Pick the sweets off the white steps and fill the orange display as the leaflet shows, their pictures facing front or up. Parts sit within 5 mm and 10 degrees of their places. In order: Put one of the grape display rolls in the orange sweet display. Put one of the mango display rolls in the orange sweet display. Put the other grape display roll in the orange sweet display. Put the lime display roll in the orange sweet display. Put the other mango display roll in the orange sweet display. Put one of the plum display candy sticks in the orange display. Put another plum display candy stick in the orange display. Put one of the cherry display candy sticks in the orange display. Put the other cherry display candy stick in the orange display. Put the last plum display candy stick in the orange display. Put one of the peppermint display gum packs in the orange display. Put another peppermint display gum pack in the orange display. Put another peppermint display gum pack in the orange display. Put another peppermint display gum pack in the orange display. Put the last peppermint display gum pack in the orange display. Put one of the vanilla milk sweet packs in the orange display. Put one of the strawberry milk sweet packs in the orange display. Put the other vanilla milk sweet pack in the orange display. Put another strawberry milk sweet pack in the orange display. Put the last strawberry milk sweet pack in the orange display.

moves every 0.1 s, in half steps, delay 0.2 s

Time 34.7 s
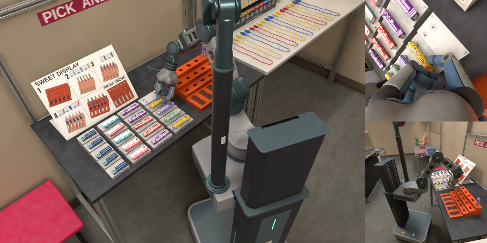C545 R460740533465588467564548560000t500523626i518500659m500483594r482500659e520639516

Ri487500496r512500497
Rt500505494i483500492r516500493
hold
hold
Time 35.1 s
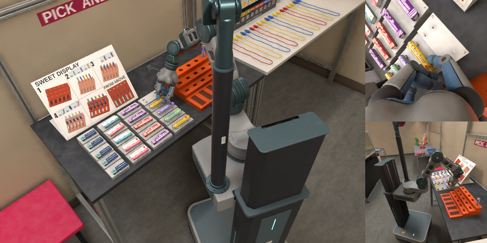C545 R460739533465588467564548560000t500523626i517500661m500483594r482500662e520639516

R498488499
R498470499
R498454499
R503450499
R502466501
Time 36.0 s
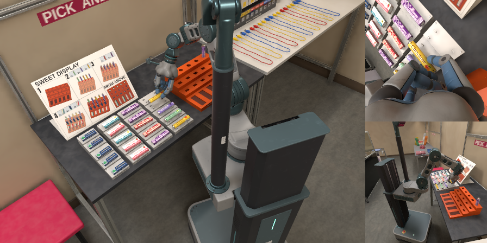C545 R460730532465588468564547560000t500523626i517500661m500483594r482500661e522636512

R505492509504496500500
R510484517511490500500
R520482530519482501500
R528482537523476501500
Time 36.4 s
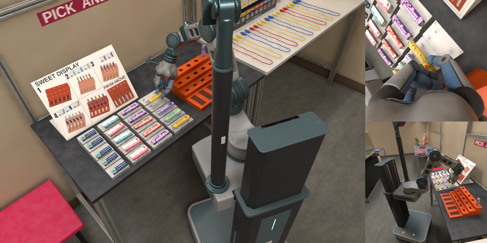C545 R460729534466589469563546562000t500523626i517500661m500483594r482500661e522636511

R532482545526474500500
R532480545529474498500
R533478547531472497500
R533478546531472497500
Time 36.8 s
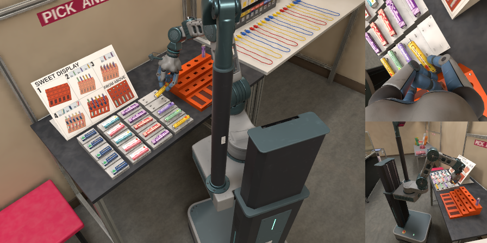C545 R466725542470593479551534579000t500523626i517500661m500483594r482500661e526634509

R533478547530472499500e529494486
R533478547529472498500
R533476547529472498500
R532476545530472499500
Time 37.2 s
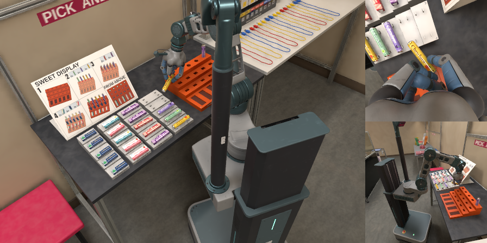C545 R473721552474596494534515593000t500523626i517500661m500483594r482500661e531632505

R532476545530472499500
R535476546530474499500
R533476546530474499500
R533476546530472499500
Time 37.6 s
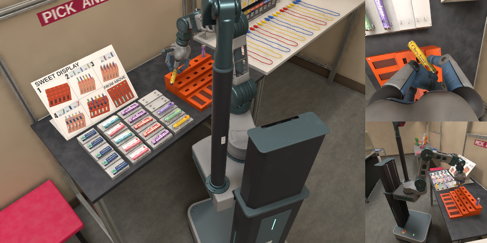C545 R479716562474596509514495599000t500523626i517500661m500483594r482500661e536631502

R533474546529472498500
R533476547529472498500
R533478547530472499500
R533480546530472499500
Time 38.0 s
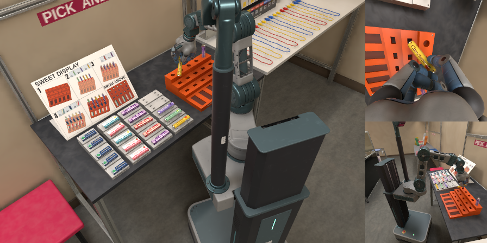C545 R486711572471593523494474596000t500523626i517500661m500483594r482500661e542630499

R537482547530474499500
R536484549530474499500
R536486551530472499500
R536490549530472499500
